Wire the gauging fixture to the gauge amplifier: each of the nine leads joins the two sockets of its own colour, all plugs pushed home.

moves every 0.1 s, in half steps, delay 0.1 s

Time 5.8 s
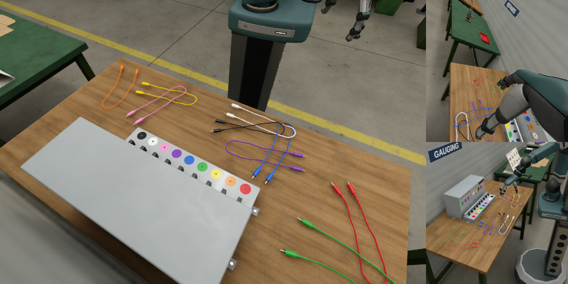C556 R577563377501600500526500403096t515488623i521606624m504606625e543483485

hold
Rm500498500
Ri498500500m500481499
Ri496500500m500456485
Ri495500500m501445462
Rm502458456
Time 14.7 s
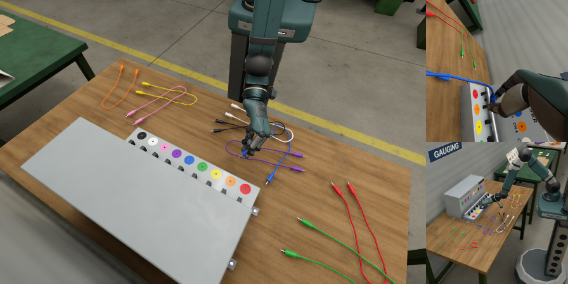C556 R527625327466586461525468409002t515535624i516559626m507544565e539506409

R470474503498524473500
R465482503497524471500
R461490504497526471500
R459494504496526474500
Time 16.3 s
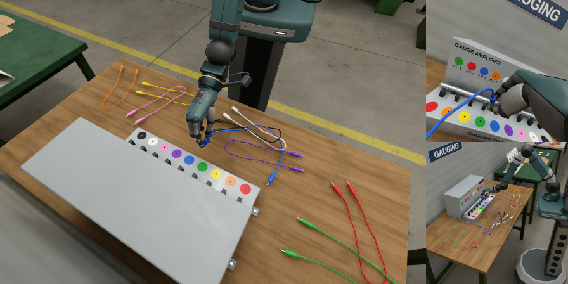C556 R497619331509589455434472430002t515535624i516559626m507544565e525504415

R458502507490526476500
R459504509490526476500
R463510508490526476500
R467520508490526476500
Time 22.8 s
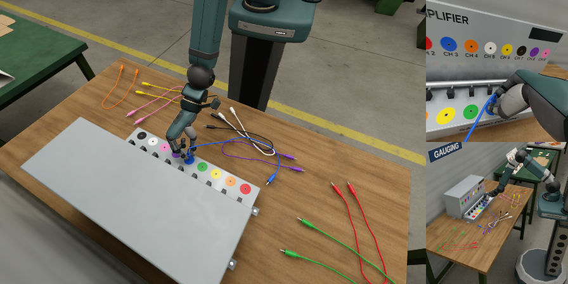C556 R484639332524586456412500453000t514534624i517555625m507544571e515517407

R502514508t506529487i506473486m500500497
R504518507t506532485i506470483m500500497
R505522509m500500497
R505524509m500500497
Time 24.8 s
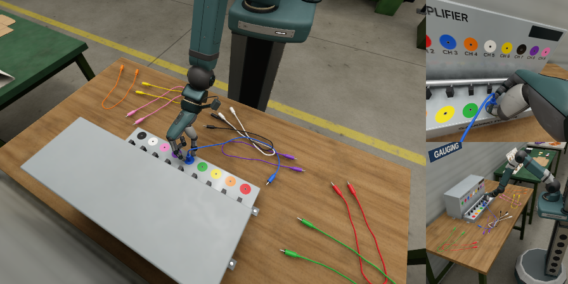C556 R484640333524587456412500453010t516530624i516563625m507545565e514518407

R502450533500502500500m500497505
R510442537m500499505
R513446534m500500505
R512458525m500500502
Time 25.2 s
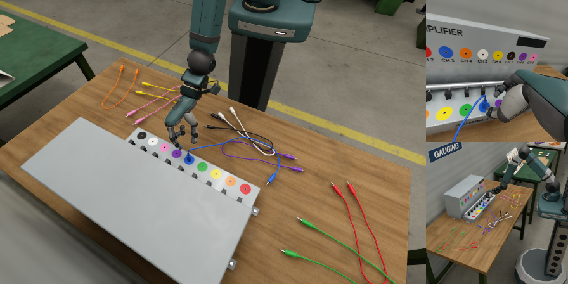C556 R484631339523586455411500455016t515525624i515569625m507543571e516509414

R508476512m500501502
hold
hold
hold
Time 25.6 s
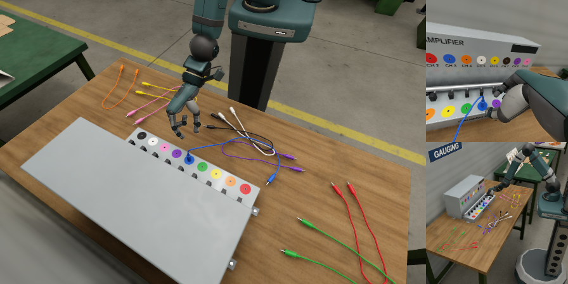C556 R486625343522587455411500455017t515524624i515569625m507544574e519504418

R518504498502496499500t500502500i500497499
R539506496503490501500t501512498i502487497m500500498
R564508490506482505500t500502500i500497500m499500500
R582510487506476506500t501513497i501488497m500500498
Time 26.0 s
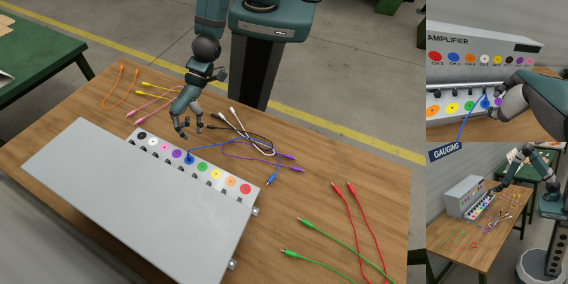C556 R489626342524587457412500452012t515527624i516565624m507544574e520504418

R598514486506470506500t500496501i499505501m500500501
R606514485509468508500t501507498i501493498m500500499
R612514483509466508500t499494502i499507502m500500501
R614514483507466508500
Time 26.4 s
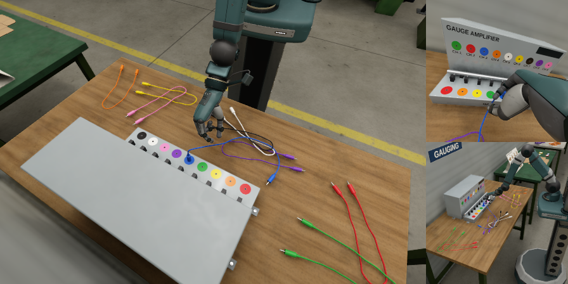C556 R505628340526590465422499438005t516533623i516561624m506544573e527503415

R615516485507466508500
R615516485507464508500
R615516485507464508500
R615514485505466509500
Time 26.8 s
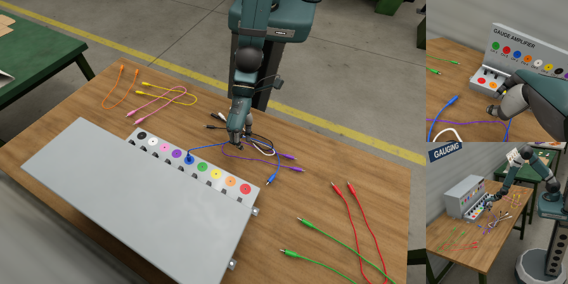C556 R531632337528594478442498418011t515529624i515565625m506544574e537504411

R615514485504466507500
R613516485505466509500
R603522488505466509500
R589526491505470509500
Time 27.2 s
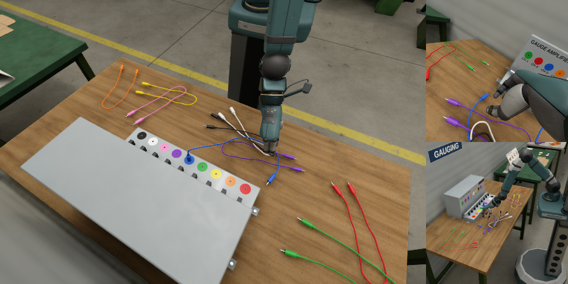C556 R553635335526596489464499407011t515528624i515565625m506544574e547507408

R567534492504476507500
R546536494502482508500
R524536497502488506500
R511528501501494504500
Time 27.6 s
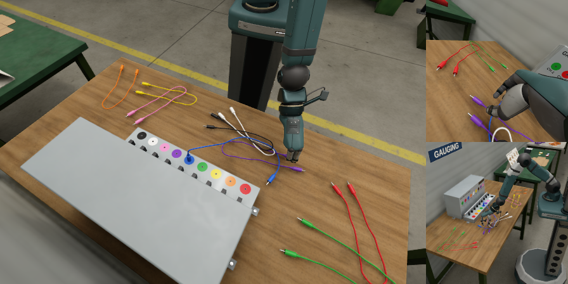C556 R567642333521598496482500402011t515528624i515565625m506544574e554512403

R502516499501498502500
hold
hold
hold
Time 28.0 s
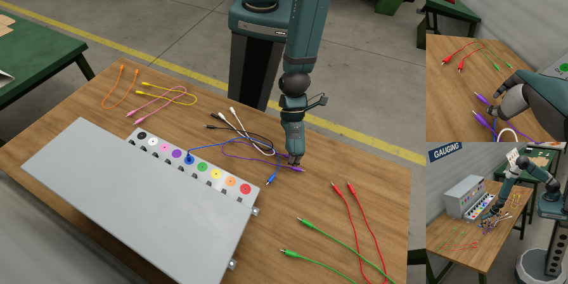C556 R568646333519598498485501401011t515528624i515565625m506544574e555515401

hold
R501506510
R502514520500498500500
R503522530
R503528530
R503530524
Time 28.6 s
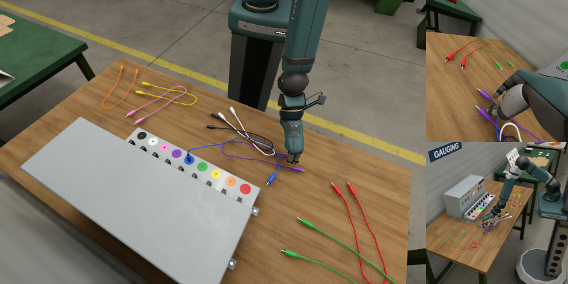C556 R568648337519598498486500401011t515528624i515565625m506544574e555516401

R502530512498498501500
R501526504
R501520502500500500500
R500510500
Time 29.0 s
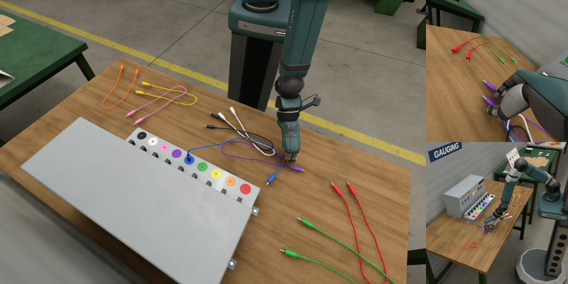C556 R569654340519598497487500401011t515528624i515565625m506544574e556520398

hold
hold
Rt500506500i500496500
hold
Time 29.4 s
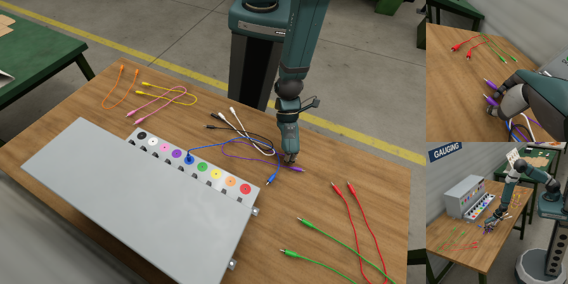C556 R569655340519598497486500401011t515528624i515565625m506544574e556521397

Ri500496500
Rt500505500i500496500
Rt500505500i501496500
Rt500506500i501495500
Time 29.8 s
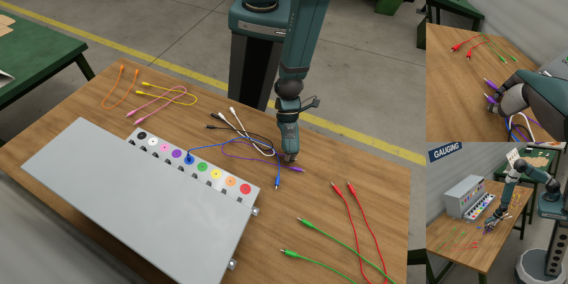C556 R569655340519598497486500401004t515533625i515560625m506544574e556521397

Rt500503499i500498500
Rt500504498i500498499m500500499
R503502501499502498500m500500498
R513502507497510490500m500500497
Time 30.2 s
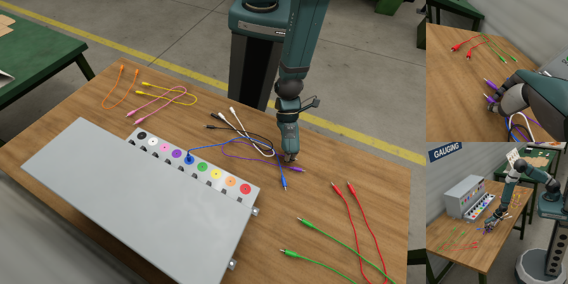C556 R569655340519598497486500401003t515534625i516560626m507544574e556520397

R523504514496518480500
R529504520494524475500
R529506520493524473500
R527506519491524471500t501501500
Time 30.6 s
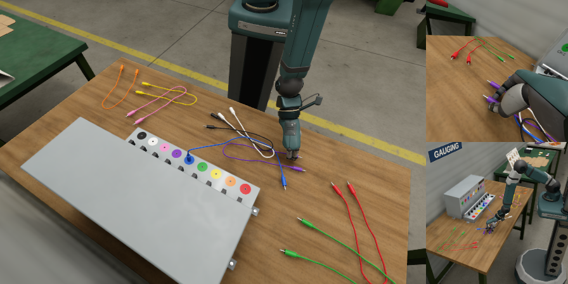C556 R574655342532594491474500404001t514536624i516561626m507544571e558521397

R527506519491522471500
R524508517489520472500
R522508516488520470500
R520508517486518469500
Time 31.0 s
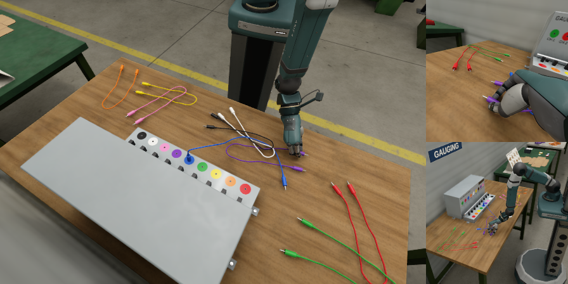C556 R579655345546587480461499408001t515536624i516561626m507544571e561524396

R519510513484518469500
R514510512484516469500
R510510512485514471500
R507510508482514470500
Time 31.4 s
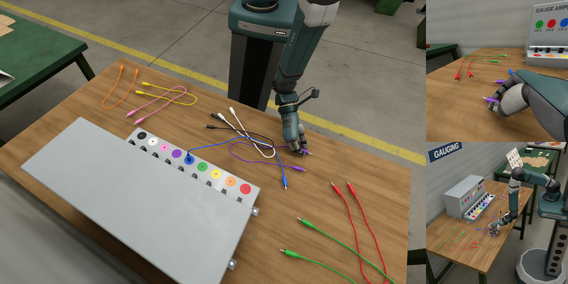C556 R583656347561570463448500414001t515537624i516561626m507544571e564532393

R504510507483512472500
R503508503488508483500
hold
R500504500499500498500
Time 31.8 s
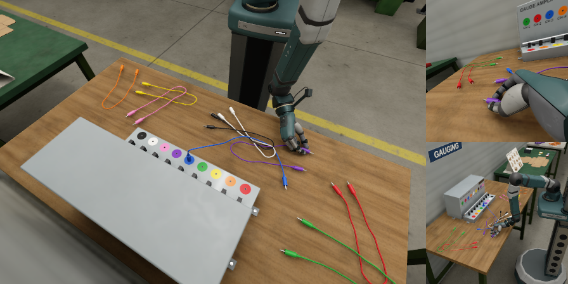C556 R584656348568556452443500418001t516536624i516561626m507544571e565541389

hold
Rt500501500i501494498
Rt500505499i501490497m500500498
R499502498t500510497i502485495m500500497
R494500494500502500500m500500497
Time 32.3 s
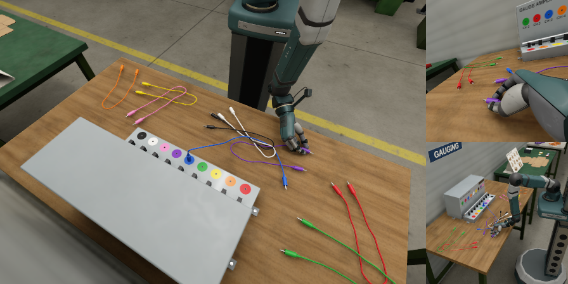C556 R584656348568556452442500418001t516536624i516560625m507544571e565542389

R485496486500504500500m500500497
R474490477500506500500t501511496m500500497
R465484469500508500500t501512496i502488496m500500497
R459480465500510500500
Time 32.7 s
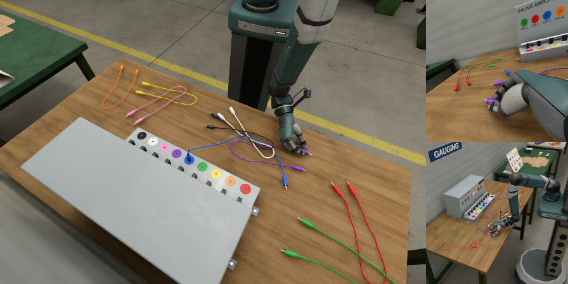C556 R581655345567556451440500420001t515536624i516558625m507544567e563541389

R459480463500510500500m500500497
R456480461500510500500
R454480462500510500500
R454478460500510500500
